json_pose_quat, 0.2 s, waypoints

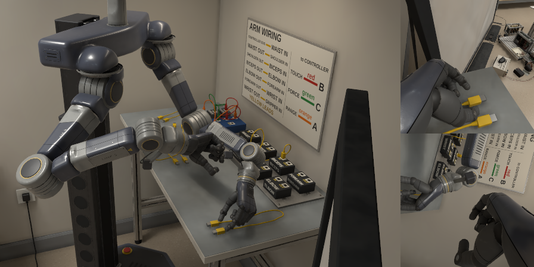R 460 -238 1053, 85 0 -53, 0 100 0, 23, tips 16 20 106, 16 74 107, 7 43 74, -10 40 66, -22 39 60. L 470 -194 835, -48 -38 -79, -62 78 0, 20, tips 15 -23 125, 15 -72 126, 6 -44 74, -10 -40 66, -21 -39 60. Base. Camera 689 -1225 1637, -26 86 -43, 95 30 3
{"right": {"position": [0.460, -0.238, 1.053], "rotation": [0.485, 0.001, 0.875, 0.002], "gripper": 0.023, "thumb": [0.016, 0.020, 0.106], "index": [0.016, 0.074, 0.107], "middle": [0.007, 0.043, 0.074], "ring": [-0.010, 0.040, 0.066], "little": [-0.022, 0.039, 0.060]}, "left": {"position": [0.470, -0.194, 0.835], "rotation": [0.309, 0.313, -0.892, 0.106], "gripper": 0.020, "thumb": [0.015, -0.023, 0.125], "index": [0.015, -0.072, 0.126], "middle": [0.006, -0.044, 0.074], "ring": [-0.010, -0.040, 0.066], "little": [-0.021, -0.039, 0.060]}, "base": [0.000, 0.000, 0.000]}

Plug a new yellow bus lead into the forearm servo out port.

{"right": {"position": [0.460, -0.238, 1.052], "gripper": 0.024, "index": [0.016, 0.074, 0.108]}, "left": {"position": [0.467, -0.198, 0.821], "rotation": [0.308, 0.313, -0.892, 0.107], "gripper": 0.014, "thumb": [0.015, -0.028, 0.125], "index": [0.015, -0.066, 0.126], "ring": [-0.010, -0.041, 0.066], "little": [-0.021, -0.038, 0.059]}}
